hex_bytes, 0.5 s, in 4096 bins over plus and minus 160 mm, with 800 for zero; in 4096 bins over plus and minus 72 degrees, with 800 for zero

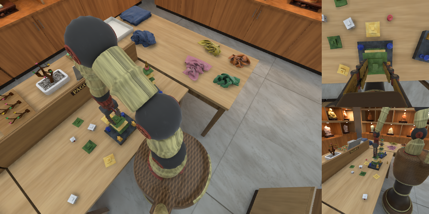R -290 871 413, 1 100 -1, 61 0 79, 47. Base. Camera 1832, 0 87 50, 100 0 0

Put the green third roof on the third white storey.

7F980383C800800800B5B800800800
